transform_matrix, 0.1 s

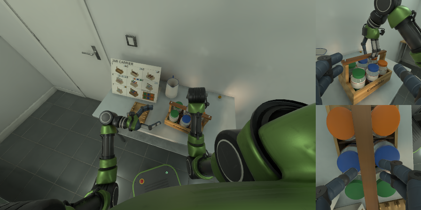R 420 -334 178, -2 1 -100, -73 68 2, 36, tips 0 -27 145, 12 26 147, -12 26 146. L 397 -87 270, 13 -99 -7, -99 -13 1, 86, tips 0 52 146, 12 -51 147, -12 -51 147. Base. Head -17 56. Camera 101 -21 822, 53 -16 -83, -29 -96 0
right matrix: -0.678 -0.735 -0.015 0.420 -0.735 0.678 0.010 -0.334 0.003 0.018 -1.000 0.178; gripper: 0.036; thumb: 0.000 -0.027 0.145; index: 0.012 0.026 0.147; middle: -0.012 0.026 0.146
left matrix: 0.021 -0.991 0.130 0.397 -0.071 -0.131 -0.989 -0.087 0.997 0.012 -0.073 0.270; gripper: 0.086; thumb: 0.000 0.052 0.146; index: 0.012 -0.051 0.147; middle: -0.012 -0.051 0.147
base: 0.000 0.000 0.000
head: -0.289 0.980

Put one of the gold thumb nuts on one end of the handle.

right matrix: -0.679 -0.734 -0.016 0.420 -0.735 0.678 0.010 -0.333 0.003 0.018 -1.000 0.199
